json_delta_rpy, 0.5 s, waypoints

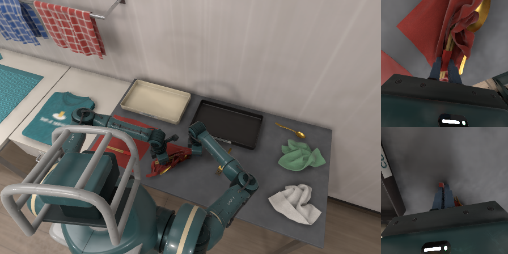R 488 -98 18, 0 -1 -100, -97 -26 0, 3. L 394 50 21, 0 0 -100, -75 -66 0, 17. Base. Camera -62 -287 1122, 52 21 -83, 34 -94 -3

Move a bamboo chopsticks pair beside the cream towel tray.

{"right": {"position": {"x": 0.3, "y": 0.0, "z": 16.1}, "grip": 0.04}, "left": {"position": {"x": 0.0, "y": -0.9, "z": 14.3}, "rotation": {"roll": 0.0, "pitch": 0.0, "yaw": 0.1}, "grip": 0.07}, "base": {"forward": 0.1, "left": -0.1, "turn_left": 0.0}}
